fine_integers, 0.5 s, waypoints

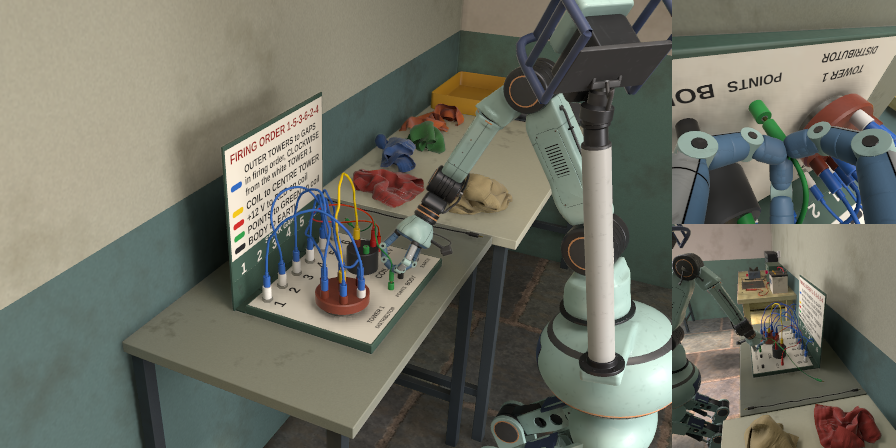R 413 83 78, 30 54 -79, 36 71 61, 2, tips 0 -6 130, 10 3 132, -9 3 133. Base. Camera -216 1557 1048, 42 -78 -47, -88 -47 0
41277,8315,7804,6638,27369,9311,151,0,-639,12999,964,310,13237,-934,281,13260,0,0,0

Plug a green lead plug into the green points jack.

41277,8315,6404,6653,27370,9389,0,0,117,12446,-734,-415,11834,762,-441,11900,17,37,0
